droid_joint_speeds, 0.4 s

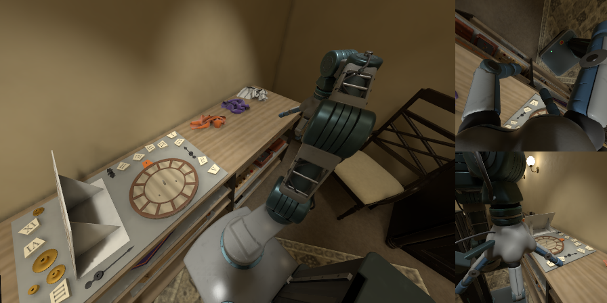R joints 96 -23 0 91 -42 90 -121, 180 -438 1142, 0 0 -100, 0 100 0, 58, tips 0 -38 157, 124 0 138, 0 39 158, -124 0 138. Torso joints 590. Base. Head -39 49. Camera 3 114 1565, 52 -41 -75, -62 -78 0

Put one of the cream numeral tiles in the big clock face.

[-0.03, 0.04, -0.01, 0.01, 0.02, 0.00, -0.03, 0.64, 0.000, 0.000, 0.000, 0.000, 0.000, 0.000, 0.000, 0.000, 0.000, 0.000, 0.000, 0.000, 0.000, 0.167, 0.011, 0.328, 0.00, 0.00]
